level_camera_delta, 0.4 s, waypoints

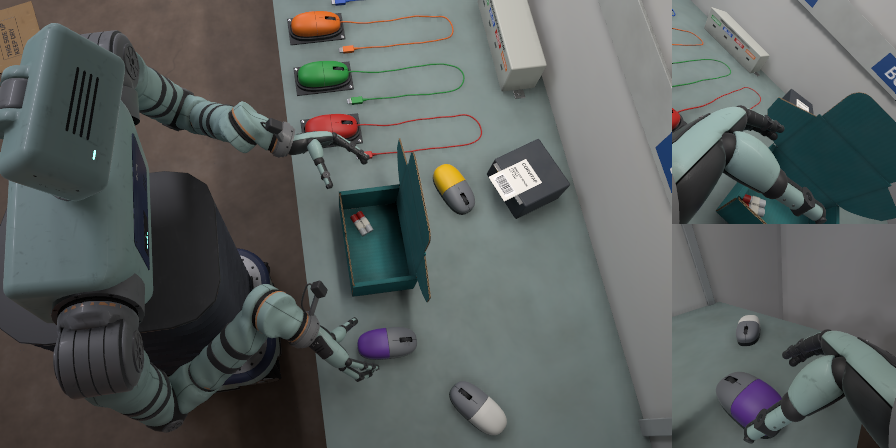R 50 1106 165, 67 70 26, 37 -1 -93, 79, tips 13 -7 104, 18 85 105, 4 85 106. L 20 997 469, 66 18 -73, -67 -30 -68, 81, tips 13 10 103, 18 -89 104, 3 -89 105. Base. Camera 1182, 0 94 34, 100 0 0

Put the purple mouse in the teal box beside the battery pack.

R550555511500506501499t500500500i500500500m500500500 L500500500500500500500 B500500500
